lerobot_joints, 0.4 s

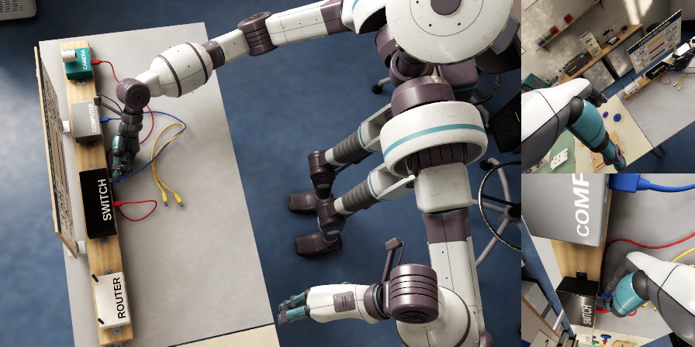R joints 54 21 -40 73 79 -64 130, 804 23 52, 29 95 -8, -16 -3 -99, 0, tips 21 45 152, 24 72 155, 9 56 79. L joints 1 69 68 129 88 -108 21, 372 534 527, 0 0 -100, -100 0 0, 119, tips 21 14 152, 30 -130 154, 6 -130 154. Torso joints 524. Base. Camera 662 674 1711, -16 -35 -92, -98 13 12
{"right_j1.pos": 53.9, "right_j2.pos": 21.4, "right_j3.pos": -39.9, "right_j4.pos": 73.1, "right_j5.pos": 78.9, "right_j6.pos": -64.5, "right_j7.pos": 130.4, "right_grip.pos": 0, "right_thumb_x.pos": 21.4, "right_thumb_y.pos": 45.0, "right_thumb_z.pos": 152.5, "right_index_x.pos": 24.1, "right_index_y.pos": 71.9, "right_index_z.pos": 154.9, "right_middle_x.pos": 8.5, "right_middle_y.pos": 56.2, "right_middle_z.pos": 78.7, "left_j1.pos": 0.5, "left_j2.pos": 68.9, "left_j3.pos": 67.9, "left_j4.pos": 129.3, "left_j5.pos": 88.4, "left_j6.pos": -107.8, "left_j7.pos": 20.6, "left_grip.pos": 100, "left_thumb_x.pos": 21.4, "left_thumb_y.pos": 13.6, "left_thumb_z.pos": 151.9, "left_index_x.pos": 29.9, "left_index_y.pos": -129.6, "left_index_z.pos": 153.6, "left_middle_x.pos": 5.8, "left_middle_y.pos": -130.1, "left_middle_z.pos": 154.5, "t1.pos": 523.8, "forward.pos": 0.0, "left.pos": 0.0, "turn_left.pos": 0.0}

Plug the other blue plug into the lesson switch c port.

{"right_j1.pos": 54.1, "right_j2.pos": 21.0, "right_j3.pos": -40.0, "right_j4.pos": 72.5, "right_j5.pos": 78.7, "right_j6.pos": -64.3, "right_j7.pos": 130.3, "right_grip.pos": 0, "right_thumb_x.pos": 25.4, "right_thumb_y.pos": 57.8, "right_thumb_z.pos": 148.6, "right_index_x.pos": 27.1, "right_index_y.pos": 57.1, "right_index_z.pos": 149.9, "right_middle_x.pos": 8.5, "right_middle_y.pos": 56.3, "right_middle_z.pos": 78.6, "left_j1.pos": 0.5, "left_j2.pos": 68.9, "left_j3.pos": 67.8, "left_j4.pos": 129.2, "left_j5.pos": 88.4, "left_j6.pos": -107.7, "left_j7.pos": 20.5, "left_grip.pos": 100, "left_thumb_x.pos": 21.4, "left_thumb_y.pos": 13.6, "left_thumb_z.pos": 151.9, "left_index_x.pos": 29.9, "left_index_y.pos": -129.6, "left_index_z.pos": 153.6, "left_middle_x.pos": 5.8, "left_middle_y.pos": -130.1, "left_middle_z.pos": 154.5, "t1.pos": 523.9, "forward.pos": 0.0, "left.pos": 0.0, "turn_left.pos": 0.0}
